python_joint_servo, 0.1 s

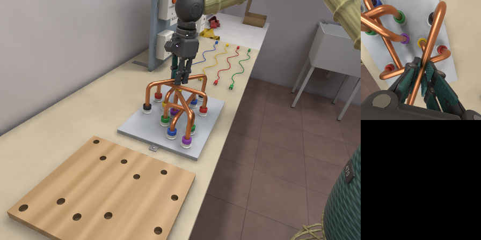R joints 129 41 50 107 114 71 -6, 717 -203 108, 1 0 -100, 85 -53 0, 14. Torso joints 564. Camera 415 516 479, 29 -76 -58, -89 -43 12
arm.servo_j([2.245, 0.719, 0.869, 1.866, 1.998, 1.239, -0.108])
arm.gripper.move(0.014)
torso.move(0.564)

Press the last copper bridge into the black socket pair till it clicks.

arm.servo_j([2.222, 0.715, 0.859, 1.869, 1.985, 1.216, -0.105])
arm.gripper.move(0.000)
torso.move(0.562)
